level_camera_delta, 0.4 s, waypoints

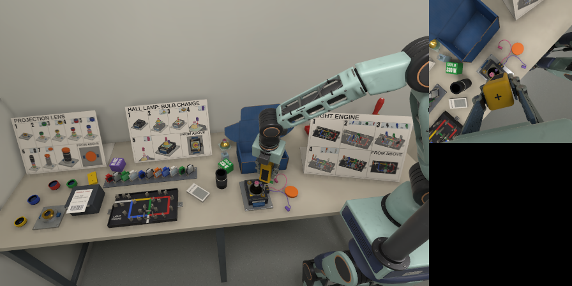R 164 689 574, 9 98 18, 88 1 -48, 41. Base. Camera 896, -4 68 73, 100 5 0

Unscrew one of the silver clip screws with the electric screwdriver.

R501510500500500500491 B500500500
